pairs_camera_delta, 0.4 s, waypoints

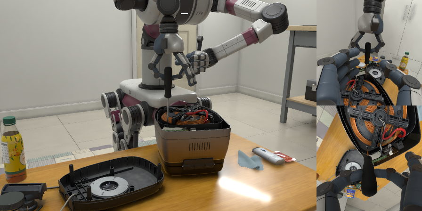R 34 -82 965, 1 98 20, 95 5 -31, 17, tips 0 -20 129, 23 77 146, 0 15 130, -23 77 145. L 101 -153 1087, -47 21 -86, -88 -12 46, 40, tips 0 30 145, 23 -28 147, 0 -27 146, -23 -28 146. Camera 477, 1 -97 -26

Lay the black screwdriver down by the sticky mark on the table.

R: position x=-1 y=+1 z=-2 rotation rx=-0.3 ry=+47.6 rz=+12.8 grip=-15 thumb thumb_x=+0 thumb_y=+19 thumb_z=-12 index index_x=+0 index_y=+0 index_z=+0 middle middle_x=+0 middle_y=-30 middle_z=-23 ring ring_x=+0 ring_y=+0 ring_z=+0 | L: position x=+0 y=+1 z=+0 rotation rx=+0.1 ry=+0.0 rz=+0.0 grip=+1 thumb thumb_x=+0 thumb_y=+0 thumb_z=+0 index index_x=+0 index_y=+0 index_z=+0 middle middle_x=+0 middle_y=+0 middle_z=+0 ring ring_x=+0 ring_y=+0 ring_z=+0
